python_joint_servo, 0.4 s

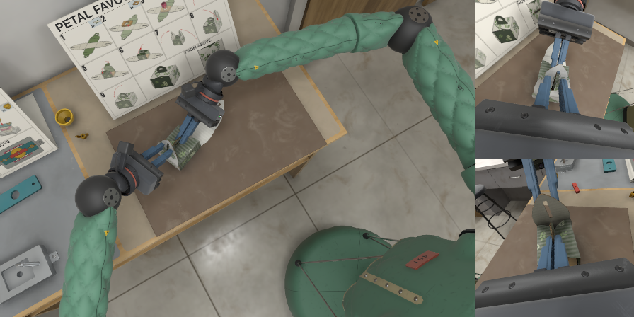R joints 83 26 -82 96 -56 47 -47, 751 186 878, -18 85 -50, 98 21 0, 2. L joints 93 67 -88 111 -54 52 -44, 741 245 919, 16 -77 -62, -98 -21 0, 16. Torso joints 449. Camera 451 258 1781, 18 -16 -97, -65 -76 0
right.servo_j([1.451, 0.452, -1.429, 1.675, -0.984, 0.822, -0.823])
right.gripper.move(0.002)
left.servo_j([1.625, 1.167, -1.527, 1.942, -0.942, 0.916, -0.769])
left.gripper.move(0.016)
torso.move(0.449)

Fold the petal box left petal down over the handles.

right.servo_j([1.451, 0.451, -1.430, 1.676, -0.985, 0.820, -0.822])
right.gripper.move(0.004)
left.servo_j([1.605, 1.131, -1.536, 1.947, -0.978, 0.871, -0.742])
